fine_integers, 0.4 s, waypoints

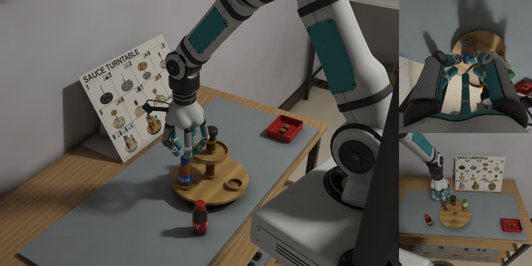R 535 42 182, 0 -1 -100, -27 -96 0, 34, tips 0 -25 147, 23 -8 147, 15 20 147, -15 20 147, -24 -8 146. Base. Camera -256 758 931, 60 -58 -55, -70 -72 0
53524,4204,18193,31063,-4337,30,3383,0,-2456,14696,2334,-780,14687,1496,2026,14661,-1460,2030,14670,-2360,-800,14639,0,0,0

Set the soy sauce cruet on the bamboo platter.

46886,7670,18624,31252,-3075,-63,3330,0,-2447,14704,2362,-793,14732,1477,2020,14664,-1413,1994,14649,-2360,-707,14640,-13,-25,-1
